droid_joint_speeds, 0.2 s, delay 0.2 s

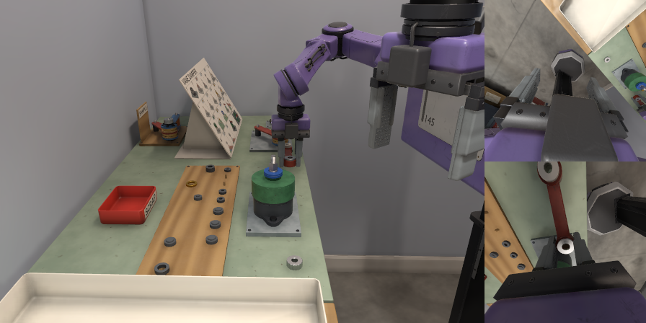R joints 119 74 54 133 -62 -94 4, 375 -262 84, 0 1 -100, -98 17 0, 32. L joints 152 68 60 118 73 134 -159, 374 281 333, 0 0 -100, 38 -92 0, 94. Torso joints 776. Base. Camera 616 648 500, -11 -91 -41, -99 14 -3

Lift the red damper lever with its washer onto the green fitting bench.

[-0.15, -0.06, -0.06, -0.08, -0.21, 0.20, -0.05, 0.76, 0.00, 0.00, 0.00, 0.00, 0.00, 0.00, 0.00, 0.00, 0.000, 0.000, 0.000, 0.00]
